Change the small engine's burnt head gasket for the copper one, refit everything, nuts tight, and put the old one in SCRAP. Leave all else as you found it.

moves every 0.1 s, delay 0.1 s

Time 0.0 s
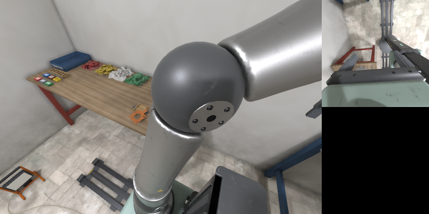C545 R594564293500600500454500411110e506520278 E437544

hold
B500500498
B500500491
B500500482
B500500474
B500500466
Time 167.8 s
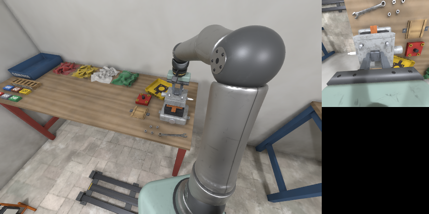C549 R519620380501600500403501526028e531525298 E490548

R500506500e501502504
R499503500
R500500499
hold
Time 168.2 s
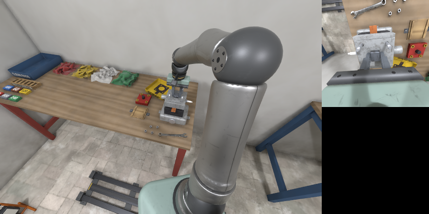C549 R518623380500600501403500526028e532525300 E490548

hold
R500499500
R500497500500500500500
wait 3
R500500500500500500516
hold
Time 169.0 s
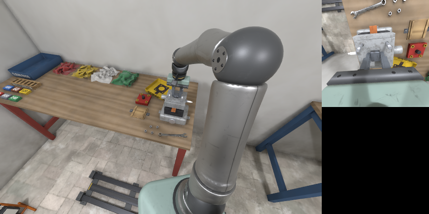C549 R518623381500600501403500526028e532525300 E490548

hold
hold
hold
R500496500
R500490500
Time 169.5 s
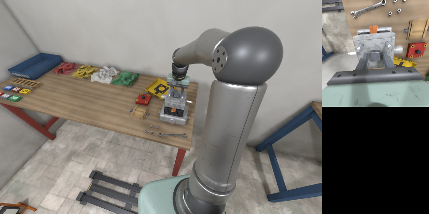C549 R518623380500600501403500526044e532525300 E490548

R500482499
R500475499500499500492
R497472501
R493473505
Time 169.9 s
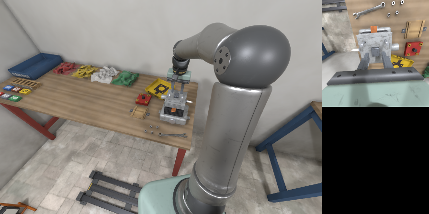C549 R518612381500600501403500525036e531523296 E490548

R479486514
R463501524
R453508531
R451509532500501500500
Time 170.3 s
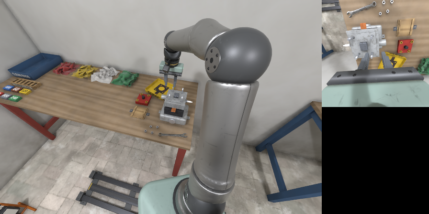C549 R506609388500600500403500525036e529526301 E490548

R451509532
R451510532
R450510532
R451511532
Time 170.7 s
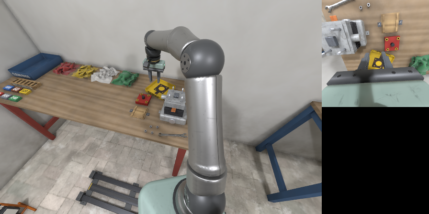C549 R481614404501600500403500526036e517540323 E490548

R455520529
R461531526
R474544518
R488553508
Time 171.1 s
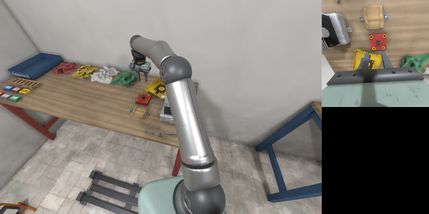C549 R465624415501600500403501526036e508554333 E490548

R497550502
R500542501
R501530500
R501518500e503506505
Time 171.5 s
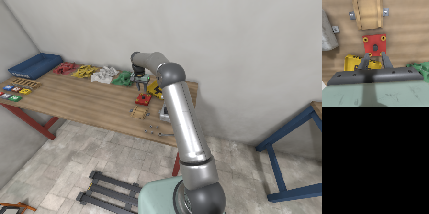C549 R464645416500600500403500526036e505562339 E490548

R500508500
hold
R500500500
hold
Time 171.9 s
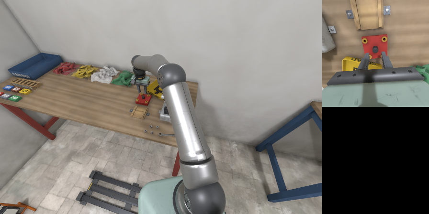C549 R464648416500600501403500526036e505563340 E490548

hold
R500504500
R500509500
R500515499
R500519499
